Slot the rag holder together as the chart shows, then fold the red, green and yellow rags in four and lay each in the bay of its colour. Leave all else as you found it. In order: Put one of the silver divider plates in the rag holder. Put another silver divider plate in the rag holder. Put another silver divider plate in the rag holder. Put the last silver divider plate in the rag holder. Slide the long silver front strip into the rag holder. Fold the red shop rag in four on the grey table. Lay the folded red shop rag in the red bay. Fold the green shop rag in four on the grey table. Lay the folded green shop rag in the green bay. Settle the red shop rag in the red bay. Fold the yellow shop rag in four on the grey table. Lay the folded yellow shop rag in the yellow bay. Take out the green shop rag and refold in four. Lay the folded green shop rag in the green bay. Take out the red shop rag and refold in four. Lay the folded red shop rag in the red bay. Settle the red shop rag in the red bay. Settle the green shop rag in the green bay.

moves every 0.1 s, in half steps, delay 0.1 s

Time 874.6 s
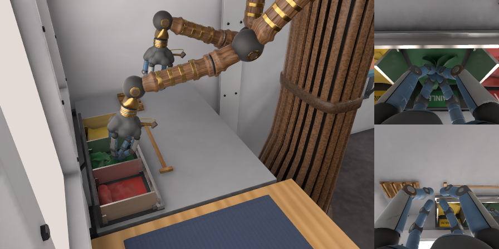C533 R465654576484598493460487409030t500475679i525500679m500525679r475500679e573614610 L433682489469594489587523457001t500512679i514498679m502491682r492500680e555590518

L493450497
L497468495
L501484497
L502492499
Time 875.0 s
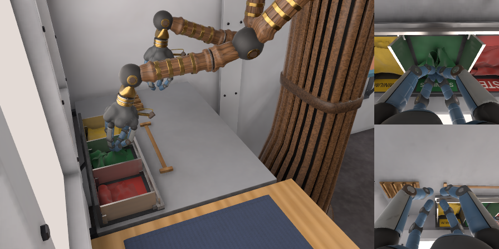C533 R465654577484598493460487409030t500475679i525500679m500525679r475500679e573614610 L432673489469594489587523457001t500512679i514498679m502491682r492500680e555589519

hold
hold
hold
L503486501
L504470499499500503500
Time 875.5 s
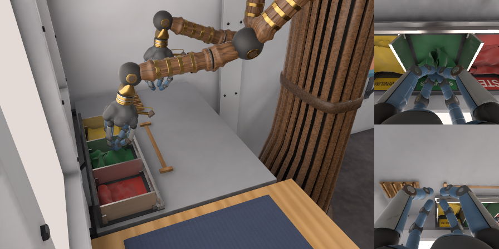C533 R465654576484598493460487409030t500475679i525500679m500525679r475500679e573614610 L432673489469595489587523457001t500512679i514498679m502491682r492500680e555589520

L507442500499500506500
L510420500497500507500
L511402502497500507500e515504519
L517394503497500507500e512502521
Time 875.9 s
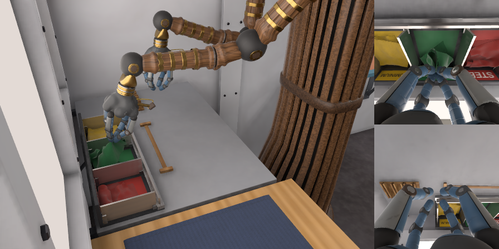C533 R465654576484598493460487409030t500475679i525500679m500525679r475500679e573613610 L433659489465593487586526456001t500512679i514498679m502491682r492500680e560592523

L526394506497498507500
L537398511498498504500
L551404518498500504500
L562414520
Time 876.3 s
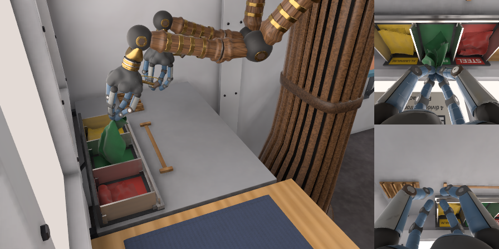C533 R465654577484598493460487409030t500475679i525500679m500525679r475500679e573613610 L439636492461591485585530456001t500512679i514498679m502491682r492500680e567596526

L565424521499500503500e535516512
L561434519
L546454514
L527472508499500498500
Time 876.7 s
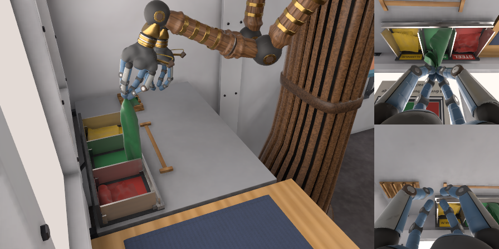C533 R465654576484598493460487409030t500475679i525500679m500525679r475500679e573614610 L452620497458590485584532456001t500512679i514498679m502491682r492500680e575599528

L514488503
L507496500500498500500
hold
L503498498500500500500
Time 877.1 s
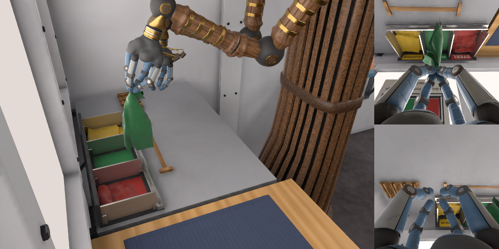C533 R465654576484598493460487409030t500475679i525500679m500525679r475500679e573614610 L454618498459590485584531456001t500512679i514498679m502491682r492500680e576600528

hold
hold
hold
hold
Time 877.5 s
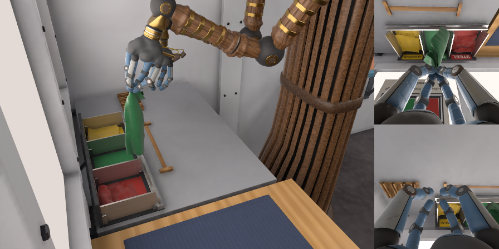C533 R465654576484598493460487409030t500475679i525500679m500525679r475500679e573614610 L454618498459590485584531456001t500512679i514498679m502491682r492500680e576599528

hold
hold
hold
hold
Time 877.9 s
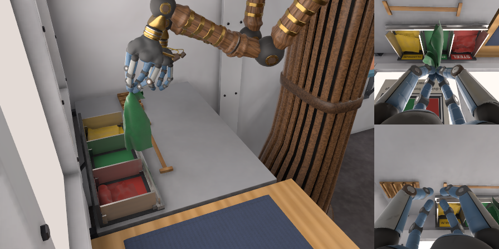C533 R465654576484598493460487409030t500475679i525500679m500525679r475500679e573614610 L454618498459590485584531456001t500512679i514498679m502491682r492500680e575599528

hold
hold
hold
hold
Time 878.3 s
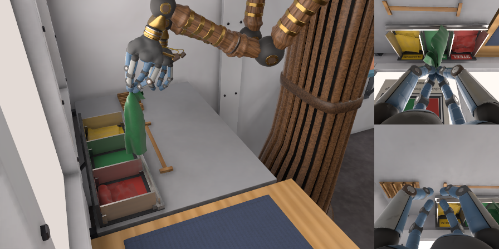C533 R465654576484598493460487409030t500475679i525500679m500525679r475500679e573614610 L454618498459590485584531456001t500512679i514498679m502491682r492500680e576599528

hold
hold
hold
hold
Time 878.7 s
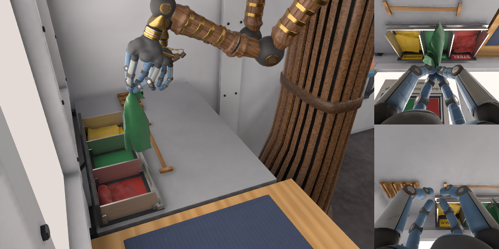C533 R465654576484598493460487409030t500475679i525500679m500525679r475500679e573614610 L454618498459590485584531456001t500512679i514498679m502491682r492500680e576599528

hold
hold
hold
hold
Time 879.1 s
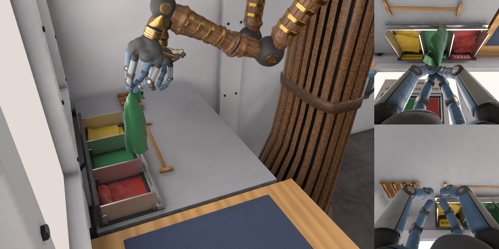C533 R465654576484598493460487409030t500475679i525500679m500525679r475500679e573614610 L454618498459590485584531456001t500512679i514498679m502491682r492500680e576599528

hold
hold
hold
hold
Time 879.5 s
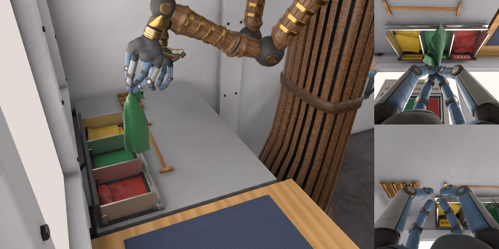C533 R465654576484598493460487409030t500475679i525500679m500525679r475500679e573614610 L454618498459590485584531456001t500512679i514498679m502491682r492500680e576599528

hold
hold
hold
hold
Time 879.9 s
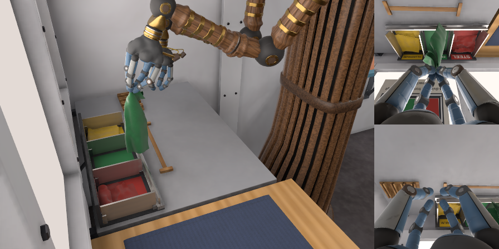C533 R465654576484598493460487409030t500475679i525500679m500525679r475500679e573614610 L454618498459590485584531456001t500512679i514498679m502491682r492500680e576599528

hold
hold
hold
hold
